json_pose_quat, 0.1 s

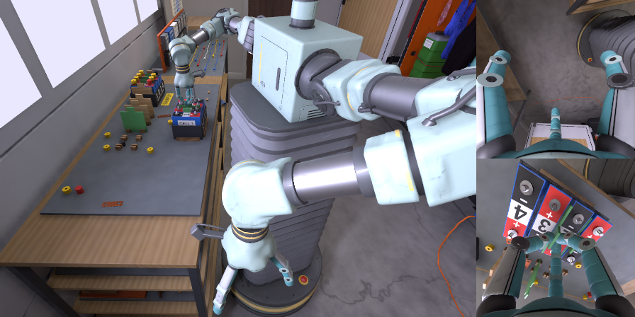R 281 -477 163, -2 -3 -100, 37 93 -4, 0, tips 0 -11 146, 6 4 145, -5 4 146. L 334 418 234, 0 0 -100, 0 -100 0, 142, tips 0 82 147, 71 -41 147, -71 -41 147. Base. Camera 438 640 729, -27 -72 -64, -94 34 1
{"right": {"position": [0.281, -0.477, 0.163], "rotation": [0.008, -0.187, -0.982, 0.017], "gripper": 0.000, "thumb": [0.000, -0.011, 0.146], "index": [0.006, 0.004, 0.145], "middle": [-0.005, 0.004, 0.146]}, "left": {"position": [0.334, 0.418, 0.234], "rotation": [0.001, 1.000, 0.001, -0.001], "gripper": 0.142, "thumb": [0.000, 0.082, 0.147], "index": [0.071, -0.041, 0.147], "middle": [-0.071, -0.041, 0.147]}, "base": [0.000, 0.000, 0.000]}

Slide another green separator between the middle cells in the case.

{"right": {"position": [0.280, -0.477, 0.150], "rotation": [0.007, -0.187, -0.982, 0.016], "gripper": 0.017, "thumb": [0.000, 0.010, 0.134], "index": [-0.017, -0.010, 0.127], "middle": [0.018, -0.011, 0.126]}, "left": {"position": [0.334, 0.418, 0.235], "rotation": [0.000, 1.000, 0.001, -0.001]}}
